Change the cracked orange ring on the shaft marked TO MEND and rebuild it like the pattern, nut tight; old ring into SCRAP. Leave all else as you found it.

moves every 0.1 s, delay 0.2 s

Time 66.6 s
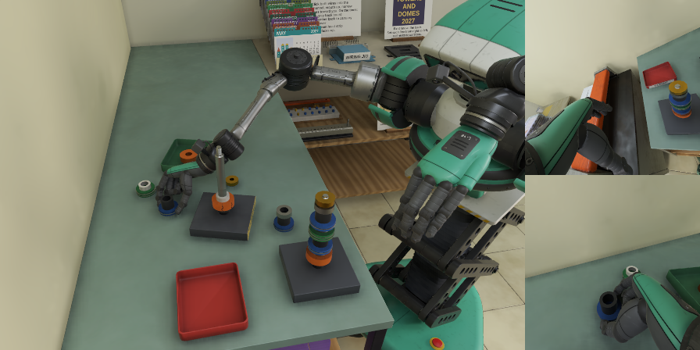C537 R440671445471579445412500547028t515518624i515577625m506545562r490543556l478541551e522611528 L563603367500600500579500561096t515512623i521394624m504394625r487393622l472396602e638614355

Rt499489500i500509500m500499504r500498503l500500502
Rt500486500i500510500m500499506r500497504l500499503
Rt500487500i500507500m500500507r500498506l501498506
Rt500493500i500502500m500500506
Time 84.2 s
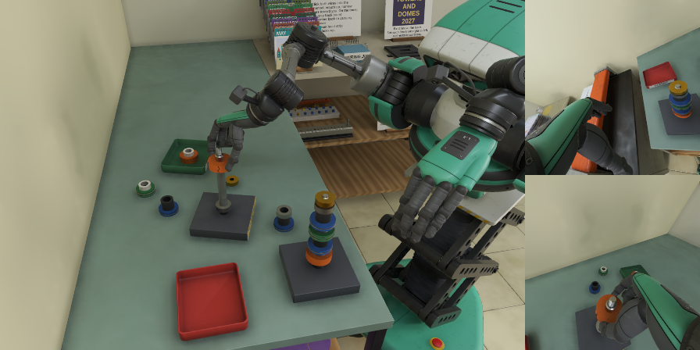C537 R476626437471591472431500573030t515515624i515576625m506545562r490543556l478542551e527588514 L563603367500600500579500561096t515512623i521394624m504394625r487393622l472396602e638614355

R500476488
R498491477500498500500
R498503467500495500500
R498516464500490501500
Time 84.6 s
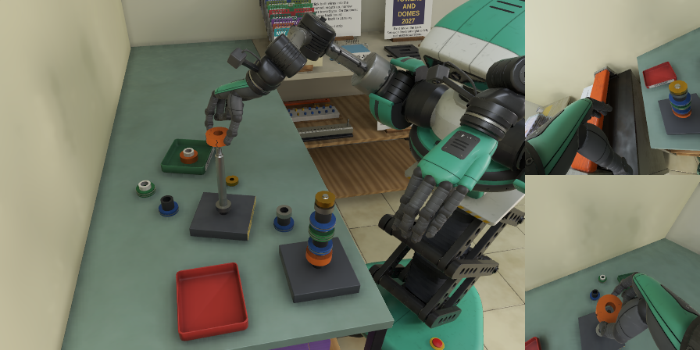C537 R476610434471592472431500573030t515515624i515576625m506545562r490543556l478542551e531582510 L563603367500600500579500561096t515512623i521394624m504394625r487393622l472396602e638614355

R498525464500485501500
R498530465500482500500
R497531465499481500500
R497531464499480501500
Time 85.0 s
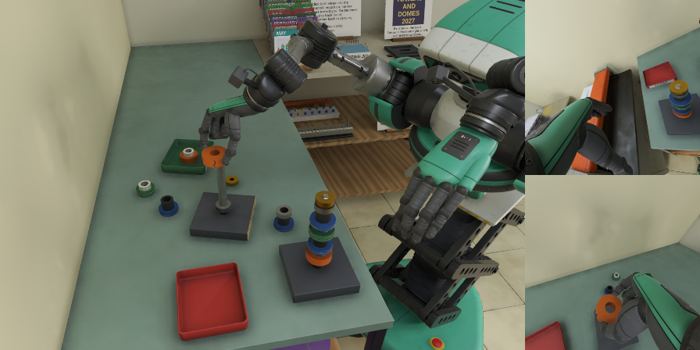C537 R476616419475592469422500562030t515515624i515576625m506545562r490543556l478542551e530585500 L563603366500600500579500561096t515512623i521394624m504394625r487393622l472396602e638614355

R497531464500480501500
R497531464500481501500
R498531464499481500500
R498531464499481500500
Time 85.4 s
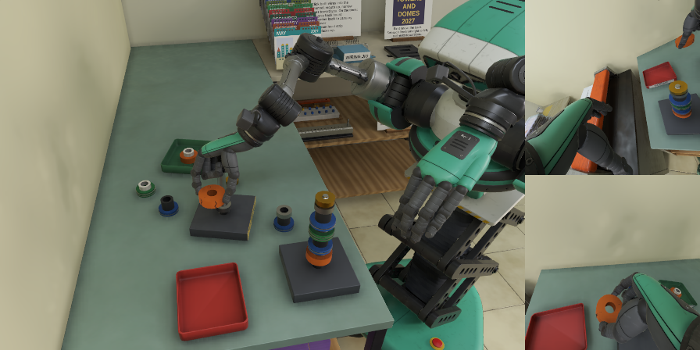C537 R475631401487592463406500534030t515515624i515576625m506545562r490543556l478542551e528594492 L563603367500600500579500561096t515512623i521394624m504394625r487393622l472396602e638614355

R497531464499481501500
R497532464499481501500
R497534466499482501500
R497535474499486501500t499521496
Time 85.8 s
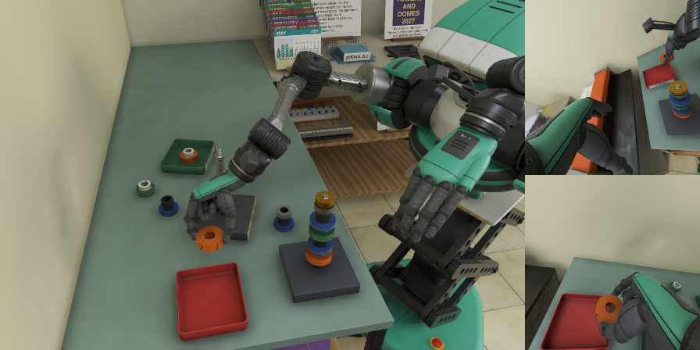C537 R475643387496592460400500510030t515515624i515576625m506545562r490543556l478542551e528600486 L563603367500600500579500561096t515512623i521394624m504394625r487393622l472396602e638614355

R498534483500490500500
R499526492
R500517497
R500508500499500501500
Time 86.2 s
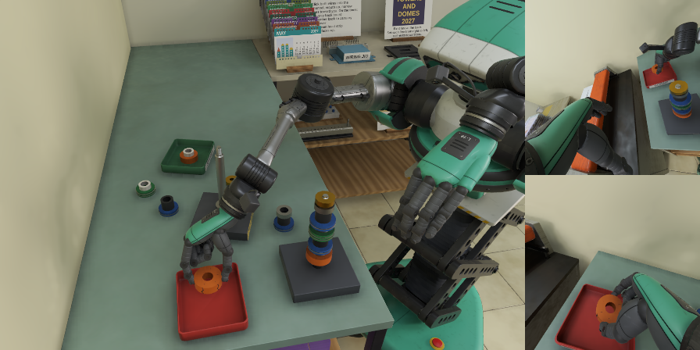C537 R474660375506592461401501487030t514515624i515576625m506545562r490543556l478542551e530612476 L563603367500600500579500561096t515512623i521394624m504394625r487393622l472396602e638614355

hold
Rt502521496
hold
hold
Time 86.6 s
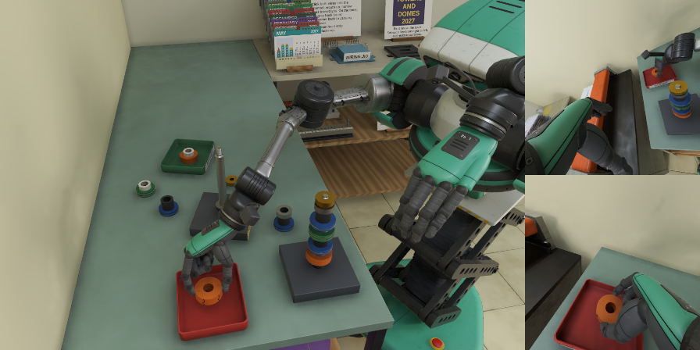C537 R474663375505592460401500487030t514515624i515576625m506545562r490543556l478542551e530613476 L563603367500600500579500561096t515512623i521394624m504394625r487393622l472396602e638614355

R500502500
R500506499
R500510498
R500512498
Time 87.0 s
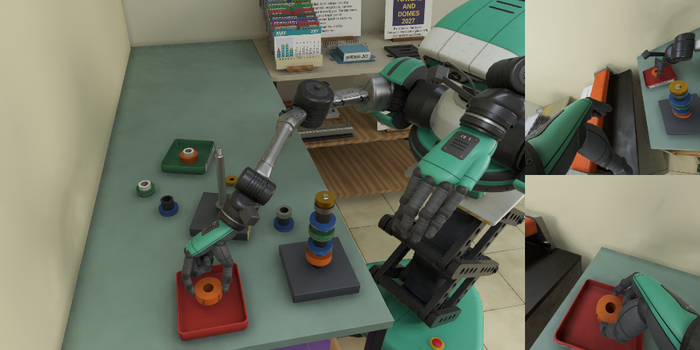C537 R474664375505592460401500487030t514515624i515576625m506545562r490543556l478542551e530614476 L563603367500600500579500561096t515512623i521394624m504394625r487393622l472396602e638614355

R500510499
R500507500t502516498i502484498
Rt500505500i500495500
Rt500499500i500501500
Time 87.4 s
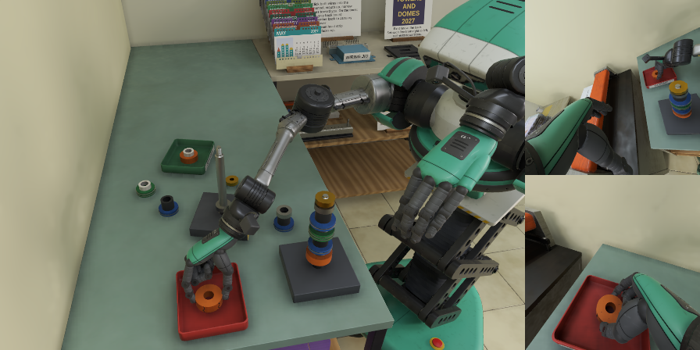C537 R474668374505592460401500487030t514515624i515576625m506545562r490543556l478542551e530616475 L563603367500600500579500561096t515512623i521394624m504394625r487393622l472396602e638614355

hold
R501498501
Rt499500500i500500499
Rt500496500i500503500
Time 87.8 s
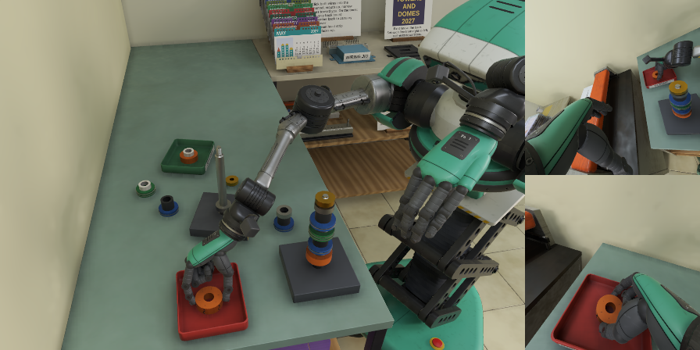C537 R474669374505592460401500487033t514513624i515578625m506545562r490543556l478542551e530616475 L563603367500600500579500561096t515512623i521394624m504394625r487393622l472396602e638614355

Rt500490500i500511500m500499505r500499502l500499501
Rt501491500m500498507r500498506l501498505
Rt501495500m500499508r500498504l500499504
Rm500500506r500499507l500499503
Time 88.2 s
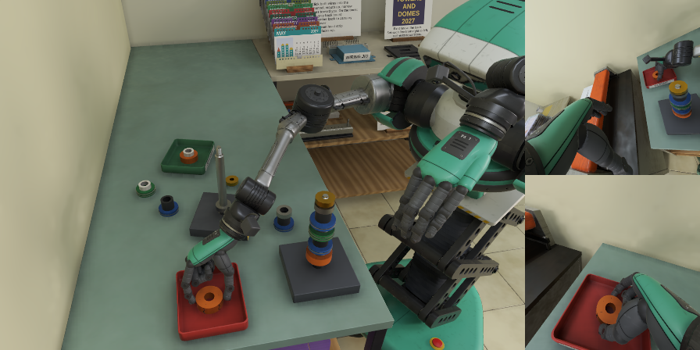C537 R474669374505592460401500487039t514509625i515582625m506545563r490543556l478541551e530616475 L563603367500600500579500561096t515512623i521394624m504394625r487393622l472396602e638614355

Rm500500505r500499505l501498503
Rr500499505
Rr500500502l501499502
Rr500500501l500500501
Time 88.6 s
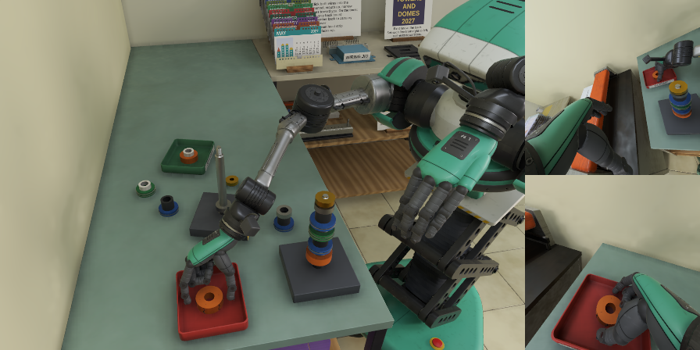C537 R474669374505592460401500487047t515504624i515589625m506543573r490540564l479539557e530616475 L563603367500600500579500561096t515512623i521394624m504394625r487393622l472396602e638614355

Rl500501501
hold
R500499500t500497500i500503500l500501501
R500494502
R499486505
R499475509
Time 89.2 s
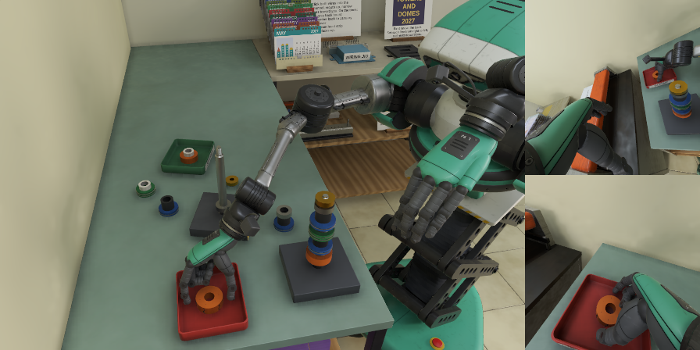C537 R474668374505592460401500487049t515503625i515591625m506543574r490540566l479539559e530616475 L563603367500600500579500561096t515512623i521394624m504394625r487393622l472396602e638614355

R499465513
R499459516500501500500
R499457517500502500500
R498454518500504500500e500474514
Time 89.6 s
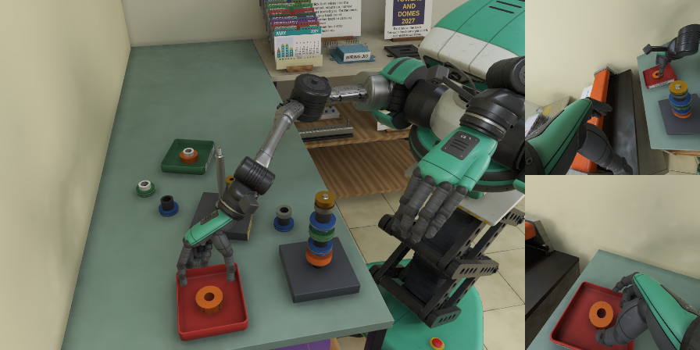C537 R473657378505592460401500487051t515502625i515592625m506543574r490540566l479539559e528611480 L563603367500600500579500561096t515512623i521394624m504394625r487393622l472396602e638614355

R498452518500505499500e502475512
R498450519500506499500
R498452520500506500500
R497451521500507500500
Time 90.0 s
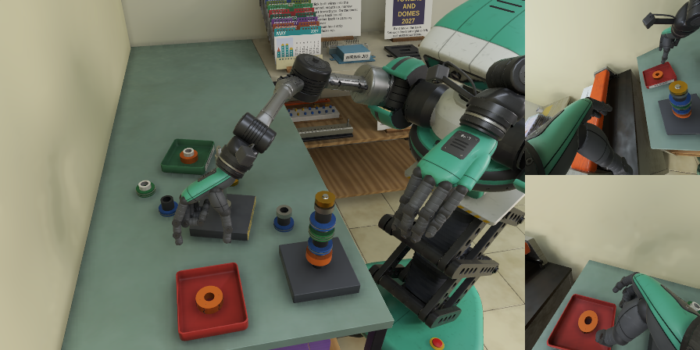C537 R472634387502591459400500495051t515502625i515592625m506543574r490540566l479539559e528598488 L563603367500600500579500561096t515512623i521394624m504394625r487393622l472396602e638614355

R497453524501508500500
R496457530501510500500
R495463535500512500500
R494472541500514500500
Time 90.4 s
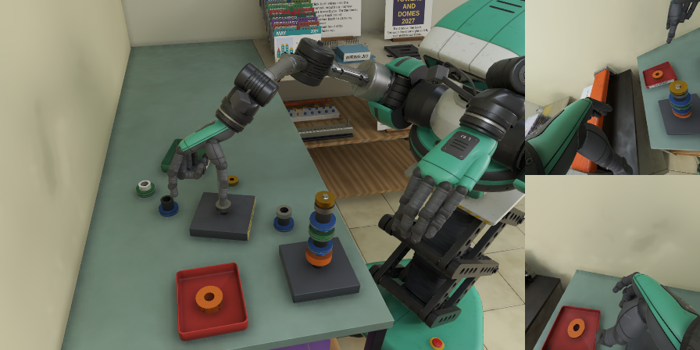C537 R470614398497592460400500508051t515502625i515592625m506543574r490540566l479539559e529590493 L563603367500600500579500561096t515512623i521394624m504394625r487393622l472396602e638614355

R493480547500515500500
R493488550500517499500
R493494551500517499500
R492499551500517500500
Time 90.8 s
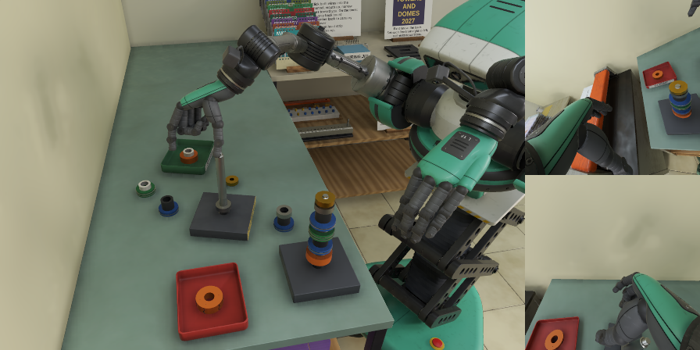C537 R466604417488591461405500530051t515502625i515592625m506543574r490540566l479539559e529585504 L563603367500600500579500561096t515512623i521394624m504394625r487393622l472396602e638614355

R492501552501518500500e501498529
R492501552501518499500e502499527
R492500551500518499500e503500526
R492500551500518500500
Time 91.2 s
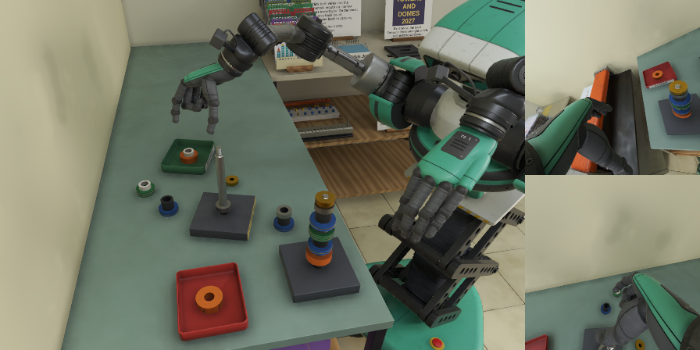C537 R463604437479591465414500551051t515502625i515592625m506543574r490540566l479539559e529585515 L563603367500600500579500561096t515512623i521394624m504394625r487393622l472396602e638614355

R492501551501517500500
R492501551501517500500
R492503551500518500500
R493509549500517499500
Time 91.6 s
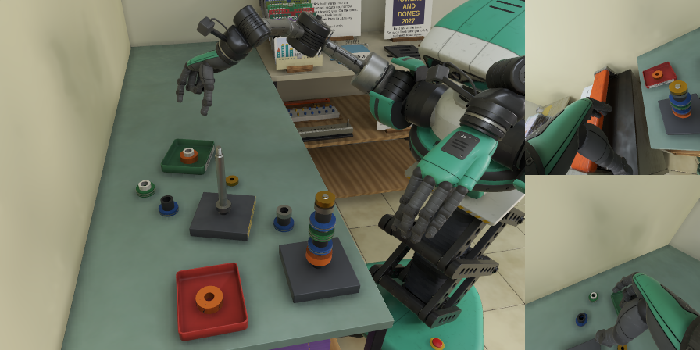C537 R458604462469591473433500574051t515502625i515592625m506543574r490540566l479539559e530586528 L563603367500600500579500561096t515512623i521394624m504394625r487393622l472396602e638614355

R493515547500516499500
R493524544501515500500
R493532539501514500500
R494539532500512500500
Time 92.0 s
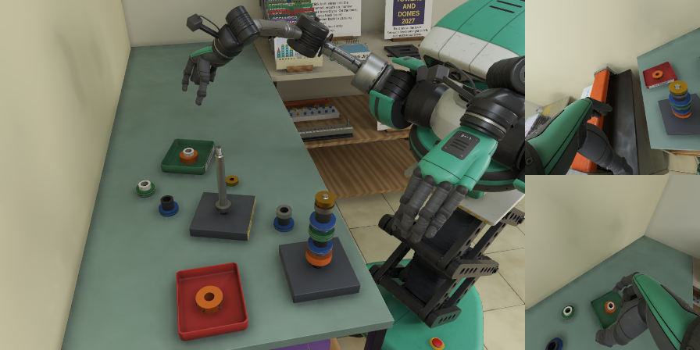C537 R455611483464591481453500588051t515502625i515592625m506543574r490540566l479539559e531592538 L563603367500600500579500561096t515512623i521394624m504394625r487393622l472396602e638614355

R495544526500509500500e501516516
R497547521500507500500
R497547519500507500500
R497549519500507499500
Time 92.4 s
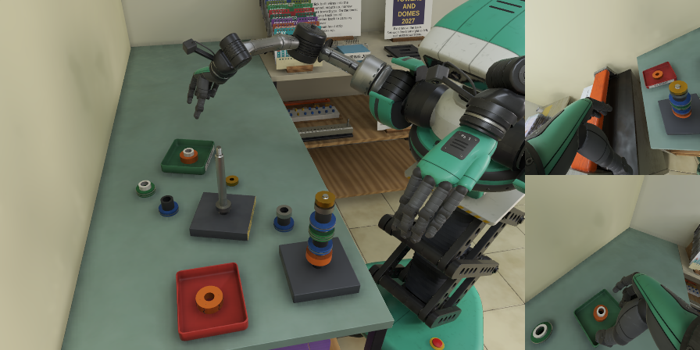C537 R452627495462591486465500594051t515502625i515592625m506543574r490540566l479539559e531597544 L563603367500600500579500561096t515512623i521394624m504394625r487393622l472396602e638614355

R496548518500506499500
R493545512500504500500
R491539507500503500500
R492528502500502500500
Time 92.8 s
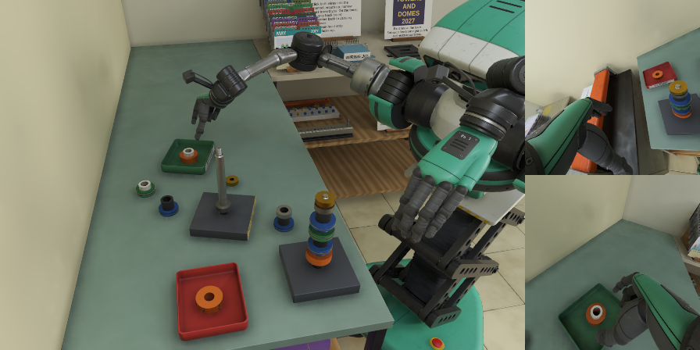C537 R451648503461591489474500597051t515502625i515592625m506543574r490540566l479539559e531605548 L563603367500600500579500561096t515512623i521394624m504394625r487393622l472396602e638614355

R494516499
R497507499
hold
hold
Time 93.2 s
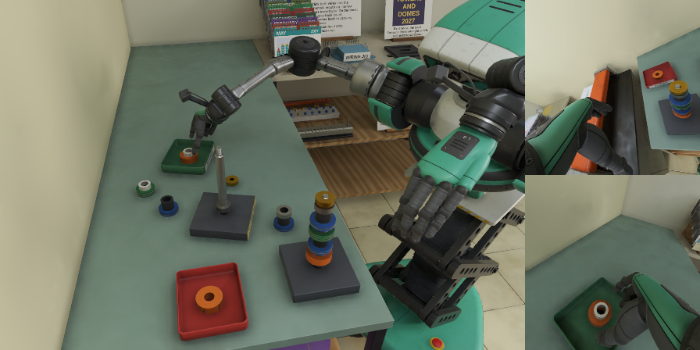C537 R447659503461591490476500597051t515502625i515592625m506543574r490540566l479539559e529608546 L563603367500600500579500561096t515512623i521394624m504394625r487393622l472396602e638614355

R499504500t500502500i500498500
R497510500t500503500i500495500
R494517499t500510501i500489501m500500498r500500498l500500499
R492520499t500502500i500497500m500501500r499500500l501500500
R493518499t500499500i500503500m500500501r500500501l500500501
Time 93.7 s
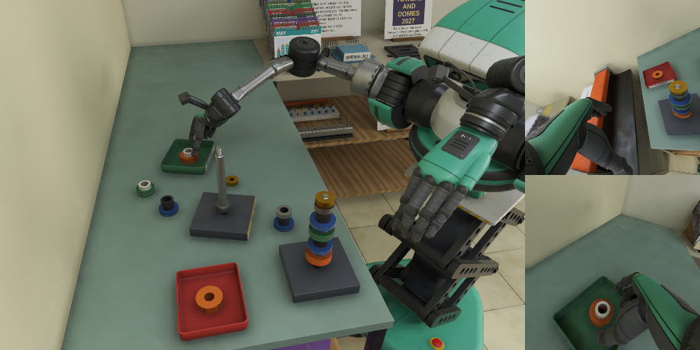C537 R446662503461591490476500597047t515504625i515588625m506543574r490540566l479539559e528609545 L563603367500600500579500561096t515512623i521394624m504394625r487393622l472396602e638614355

R495512499r500500501
R498506499
hold
hold
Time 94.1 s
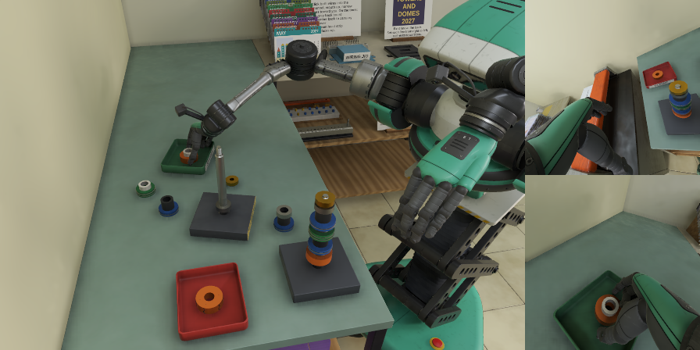C537 R444669503461591490476500597046t515505625i515588625m506543574r490540566l478539560e527610543 L563603367500600500579500561096t515512623i521394624m504394625r487393622l472396602e638614355

hold
R500499501t500499500i500499500
Rt500504500i500495500m500500499r500500499l501500499
R500498501t500500499i500498500r501500500l501500500
Rt500506500i500494500r500500501
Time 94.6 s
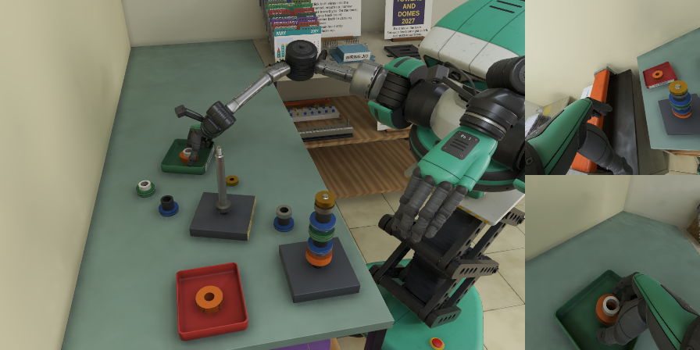C537 R443669503461591490476500597046t515505625i515588625m506543574r490540566l478539560e527610543 L563603367500600500579500561096t515512623i521394624m504394625r487393622l472396602e638614355

Rt500509500i500490500r500500501
R500500500t500504500i500496500r499500500
Rt501512499i501489499m500500498r500500497l500500498
Rt500501500i500497500m500500501r500500499l500500499
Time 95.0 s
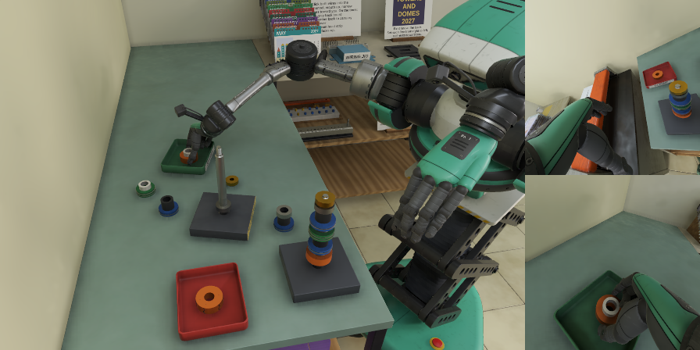C537 R443669503461591490476500597035t515512625i515580626m506543574r490540567l479539560e527610543 L563603367500600500579500561096t515512623i521394624m504394625r487393622l472396602e638614355

Rt500503500l500500501
Rt500504500i500494500m500500501l500500501
Rt500513498i501486498m500500497r500501498l500500498
Rt501520497i502480496r500500497
Rt501517497i502483496m500500497r500500497l501500497
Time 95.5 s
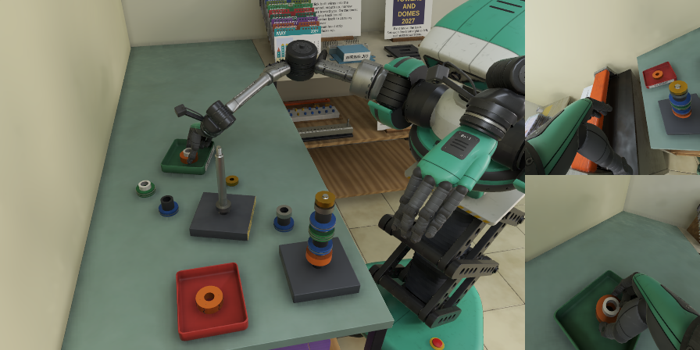C537 R443669503460591490476500597030t515515625i515576626m506543574r490540565l479539560e527610543 L563603367500600500579500561096t515512623i521394624m504394625r487393622l472396602e638614355

Rm500500497r500500497l501501497
Rt501518497i502482496m500500497r500500497
R500499500t501519497m500500497r500500497l500500498
R500494500m500500497r500500497l500500498
R501488500m500500497l500500498
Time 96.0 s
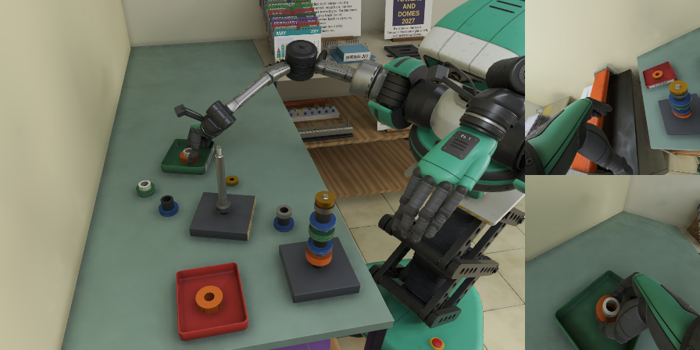C537 R443669503461591490476500597028t515516624i515575625m506543569r490540561l479540555e527610543 L563603367500600500579500561096t515512623i521394624m504394625r487393622l472396602e638614355

R501479500m500500497r500501498l500501498
R501470500
R505466495500498500500m500501498r500501498l500501499
R511465488500495500500
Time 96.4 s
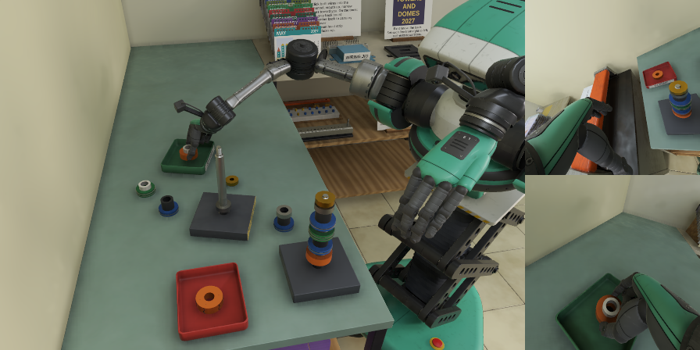C537 R443662503461591490476500597028t515516624i515575625m506543565r490541558l479540552e528609544 L563603367500600500579500561096t515512623i521394624m504394625r487393622l472396602e638614355

R518468478501491500500
R525472471501488500500m500501499r499501499l500501499
R528474467500486500500
R528473466500486500500
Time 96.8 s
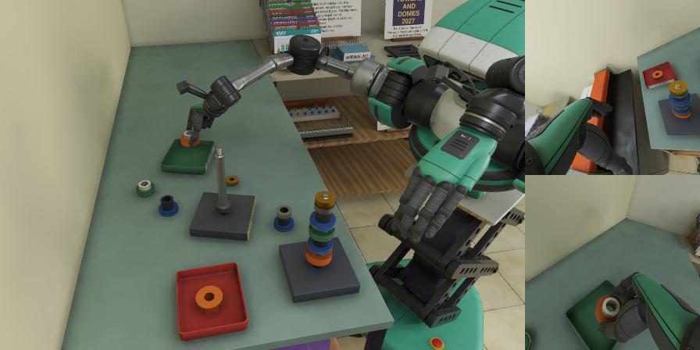C537 R449648496462591487467500594029t515516624i515575625m506544563r490541556l478541552e529606546 L563603367500600500579500561096t515512623i521394624m504394625r487393622l472396602e638614355

R528473466500486500500
R529473465500486500500e501489496
R529473465500486500500e501486494
R528473465500485500500e501486493
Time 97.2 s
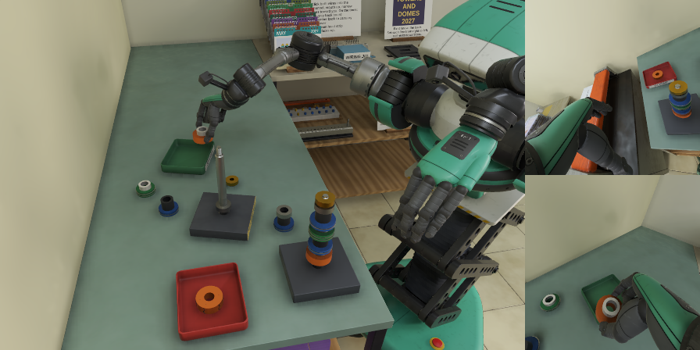C537 R462637481465591479448499585029t515516624i515575625m506545563r490542556l478542551e530602545 L563603367500600500579500561096t515512623i521394624m504394625r487393622l472396602e638614355

R528473466500485499500e501485491
R528473466500486499500
R528473466499486500500
R526475467499486500500
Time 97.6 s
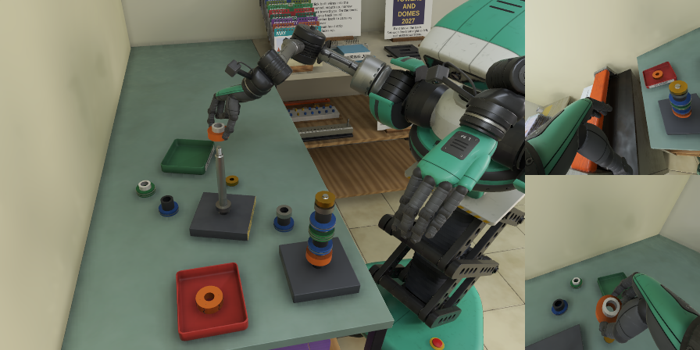C537 R475625466471592472430499572029t515516624i515575625m506545563r490542556l478542551e530596541 L563603367500600500579500561096t515512623i521394624m504394625r487393622l472396602e638614355

R518477471500489500500
R509481475500493500500
R501487481500496499500
R497492488
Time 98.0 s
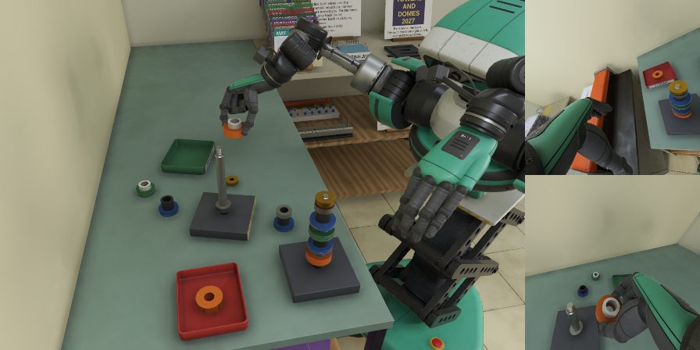C537 R484615452476591468419499558029t515516624i515575625m506545563r490542556l478542551e530590534 L563603367500600500579500561096t515512623i521394624m504394625r487393622l472396602e638614355

R497496495
R499498499499500501500
R500499501
hold
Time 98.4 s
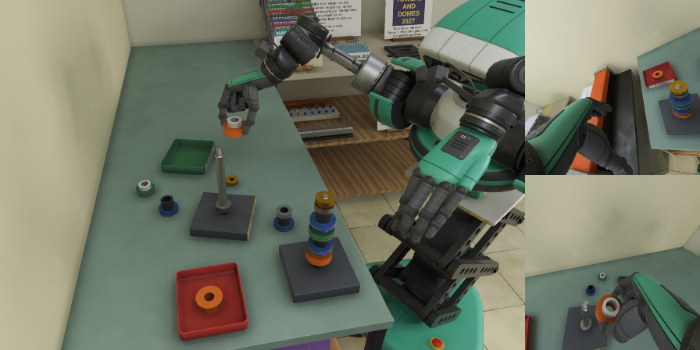C537 R484612447477592467417500556029t515516624i515575625m506545563r490542556l478542551e530589531 L563603367500600500579500561096t515512623i521394624m504394625r487393622l472396602e638614355

hold
hold
R497499497
R494499492
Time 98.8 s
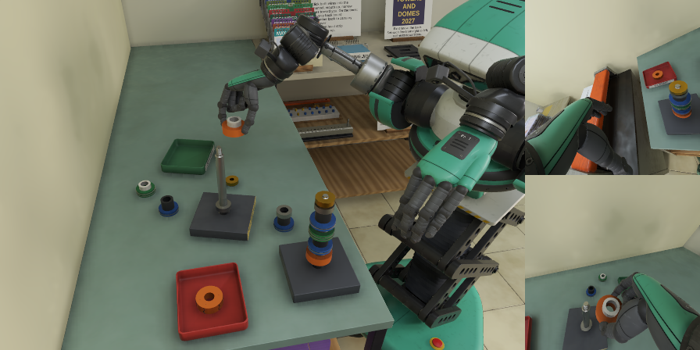C537 R484612447477591466417500556029t515516624i515575625m506545563r490542556l478542551e530589531 L563603367500600500579500561096t515512623i521394624m504394625r487393622l472396602e638614355

R489499484
R485499479
R485500480
R488501485
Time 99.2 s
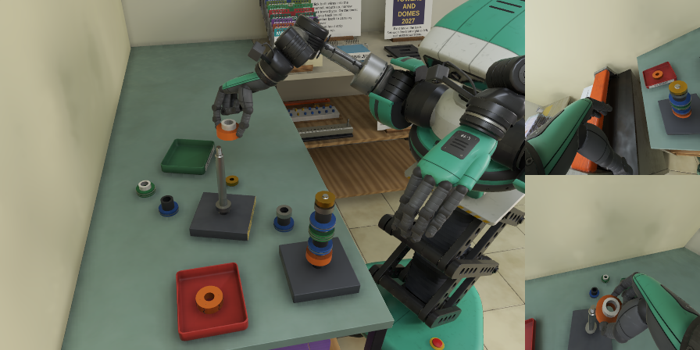C537 R479612441477591466417500556029t515516624i515575625m506545563r490542556l478542551e529588525 L563603367500600500579500561096t515512623i521394624m504394625r487393622l472396602e638614355

R494506492
R498512498e499501499
R500516500
R500517501
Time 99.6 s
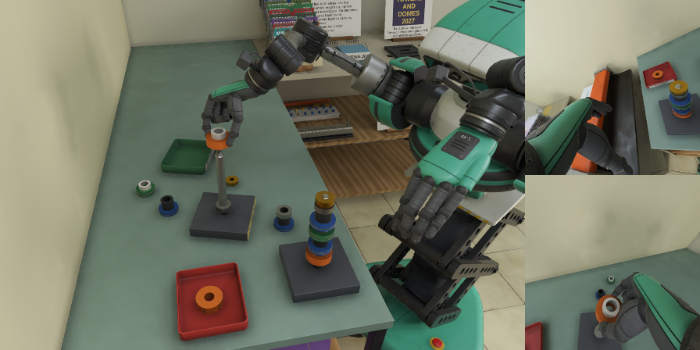C537 R476615437477591467417500556029t515516624i515575625m506545563r490542556l478542551e528588520 L563603367500600500579500561096t515512623i521394624m504394625r487393622l472396602e638614355

R500518501
R500519500
R500523500
R501529500
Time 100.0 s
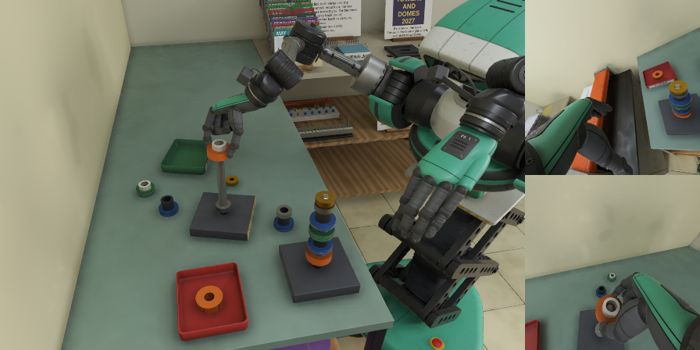C537 R476623437477591466417500556029t515516624i515575625m506545563r490542556l478542551e527591522 L563603367500600500579500561096t515512623i521394624m504394625r487393622l472396602e638614355

R501537500
R500543500
R500545500e496511500
R500542501
